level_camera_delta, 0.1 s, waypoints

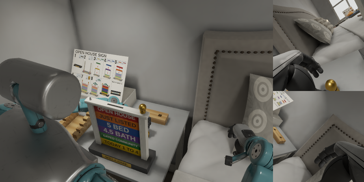R 311 577 504, 5 93 37, 13 -37 92, 49, tips 15 15 124, 24 78 125, 7 78 126. L -6 828 871, 38 90 -22, -92 39 2, 41, tips 15 -19 124, 24 -75 126, 7 -75 126. Base. Camera 1613, -3 55 83, 100 6 0

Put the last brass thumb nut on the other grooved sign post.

R500500500500501500501t500499500i500500500m500500500 L510525495500500500501t500500500i500500500m500500500 B500499500
